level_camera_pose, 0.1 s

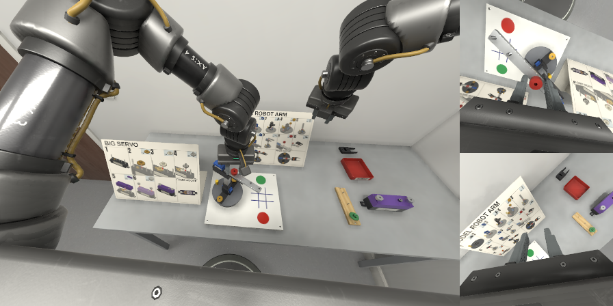R 310 320 425, 29 87 41, 81 0 -58, 32. L 15 465 305, -3 100 3, -100 -3 -1, 34. Base. Head 5 50. Camera 726, 0 77 64, 100 0 0
R577580356529587541581500442032 L504616326497600503400497499034 B500500500 E500500

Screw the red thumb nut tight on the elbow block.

L504616326497600503403497478034
